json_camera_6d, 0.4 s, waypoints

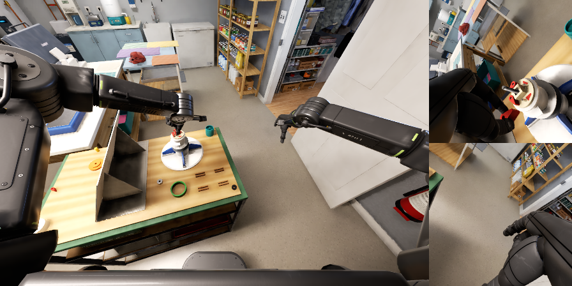R 278 -46 619, 0 66 75, 0 -75 66, 61, tips 13 -11 103, 12 89 104, 6 37 62, -8 34 56, -18 32 50. L -159 -51 609, -24 70 67, 33 71 -62, 2, tips 12 -28 104, 13 -48 105, 6 -37 55, -8 -35 49, -18 -34 45. Base. Head 0 49. Camera 667, 0 -66 -75
{"right": {"position": [0.278, -0.046, 0.619], "rotation": [-1.000, 0.002, 0.001, -0.001, -0.751, 0.660], "gripper": 0.061, "thumb": [0.013, -0.011, 0.103], "index": [0.012, 0.089, 0.104], "middle": [0.006, 0.037, 0.062], "ring": [-0.008, 0.034, 0.056], "little": [-0.018, 0.032, 0.050]}, "left": {"position": [-0.159, -0.051, 0.609], "rotation": [0.912, -0.071, 0.404, 0.330, 0.710, -0.622], "gripper": 0.002, "thumb": [0.012, -0.028, 0.104], "index": [0.013, -0.048, 0.105], "middle": [0.006, -0.037, 0.055], "ring": [-0.008, -0.035, 0.049], "little": [-0.018, -0.034, 0.045]}, "base": [0.000, 0.000, 0.000], "head": [-0.002, 0.848]}

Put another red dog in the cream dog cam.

{"right": {"position": [0.279, -0.046, 0.619], "rotation": [-1.000, 0.001, -0.001, -0.001, -0.751, 0.661], "gripper": 0.061, "thumb": [0.013, -0.011, 0.103], "index": [0.012, 0.089, 0.104], "middle": [0.006, 0.037, 0.062], "ring": [-0.008, 0.034, 0.055], "little": [-0.018, 0.032, 0.049]}, "left": {"position": [-0.162, -0.087, 0.658], "rotation": [0.814, -0.223, 0.536, 0.537, 0.639, -0.551], "gripper": 0.000, "thumb": [0.013, -0.034, 0.102], "index": [0.014, -0.043, 0.103], "middle": [0.005, -0.037, 0.056], "ring": [-0.008, -0.035, 0.050], "little": [-0.018, -0.033, 0.046]}, "base": [0.000, 0.000, -0.001], "head": [0.000, 0.848]}
